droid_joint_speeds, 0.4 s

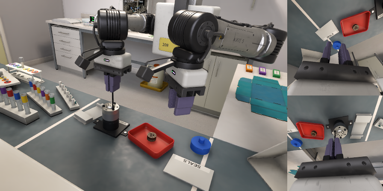R joints 95 -4 -88 41 92 -95 -138, 661 29 171, 0 0 -100, 6 -100 0, 3. L joints 95 27 -84 56 89 -99 -13, 681 247 189, 0 0 -100, -68 -73 0, 24. Torso joints 220. Base. Camera 1070 363 414, -78 -43 -46, -51 86 6

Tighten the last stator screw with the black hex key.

[-0.02, 0.00, 0.00, 0.00, -0.01, 0.01, -0.01, 1.00, 0.00, 0.00, 0.00, 0.00, 0.00, 0.00, 0.00, 0.74, 0.001, 0.000, 0.000, 0.000]
